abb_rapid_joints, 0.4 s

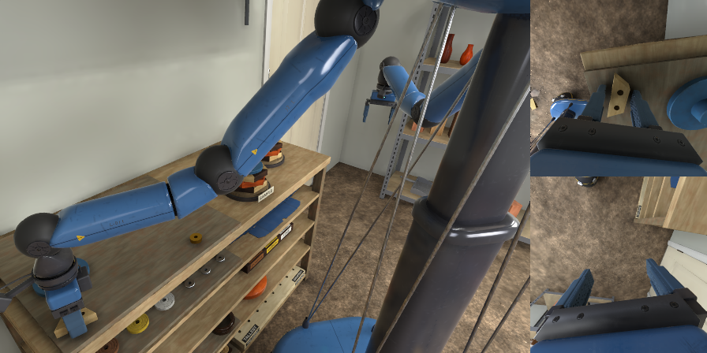R joints 5 37 75 0 -112 23, 636 -260 189, 0 0 -100, 46 89 0, 94. L joints 103 36 48 0 -84 -167, -42 758 27, 0 0 -100, 90 43 0, 45. Torso joints 728. Base. Camera -510 489 613, 85 -20 -49, -20 -98 5
T_ROB_R: MoveAbsJ [4.6,37.4,74.9,0.0,-112.2,22.9], vmax, fine, tool0;
T_ROB_R: g_MoveTo 94.0;
T_ROB_L: MoveAbsJ [102.7,36.0,48.0,0.1,-83.8,-167.4], vmax, fine, tool0;
T_ROB_L: g_MoveTo 44.9;
Set_torso [728.2];
Set_base [0.0,0.0,0.0];

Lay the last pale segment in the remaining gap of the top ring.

T_ROB_L: MoveAbsJ [102.7,35.9,48.1,0.1,-83.8,-167.3], vmax, fine, tool0;
T_ROB_L: g_MoveTo 4.9;
Set_base [0.0,-0.1,0.0];
